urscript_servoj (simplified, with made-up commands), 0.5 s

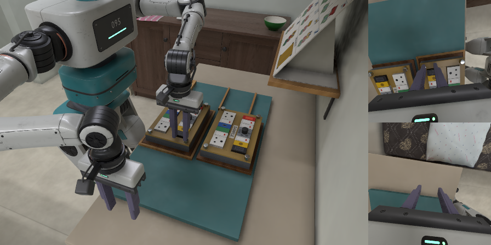R joints 80 79 -78 105 -91 92 -66, 409 -427 99, 0 0 -100, -100 -3 0, 56. L joints 99 -11 -103 69 104 -80 -10, 426 -124 90, 0 1 -100, -100 -3 0, 26. Torso joints 352. Base. Camera 683 -689 658, -30 71 -64, 92 39 0
right: servoj([1.3917, 1.3734, -1.3605, 1.8325, -1.5955, 1.6093, -1.1453])
right: rq_move(144)
left: servoj([1.7288, -0.1990, -1.7991, 1.2122, 1.8080, -1.3925, -0.1690])
left: rq_move(203)
set_torso([0.352])
set_base([0.000, 0.000, 0.0000])

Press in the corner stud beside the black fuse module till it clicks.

right: servoj([1.3909, 1.3734, -1.3612, 1.8321, -1.5961, 1.6073, -1.1456])
left: servoj([1.9113, 0.0975, -1.7065, 1.6887, 1.9030, -1.4397, 0.0052])
left: rq_move(116)
set_base([0.000, 0.000, 0.0005])
